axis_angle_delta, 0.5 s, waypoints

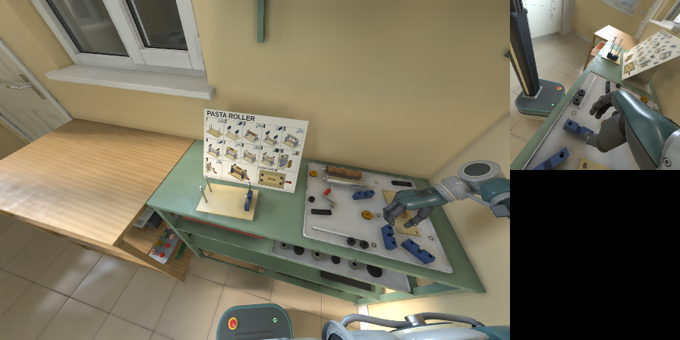R 337 -489 94, -26 9 -96, 31 95 1, 32, tips 15 23 124, 24 70 126, 7 71 126, -10 40 66, -21 39 60. Base. Head -3 48. Camera 130 -11 621, 66 -4 -75, -6 -100 0

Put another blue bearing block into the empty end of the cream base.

position: 1.1 -0.8 0.1; rotation: -0.32 -0.95 0.01 11.9; gripper: 3.3; thumb: 0.0 0.0 0.0; index: 0.0 0.0 0.0; middle: 0.0 0.0 0.0; ring: 0.0 0.0 0.0; little: 0.0 0.0 0.0
base: 0.0 0.0 0.0
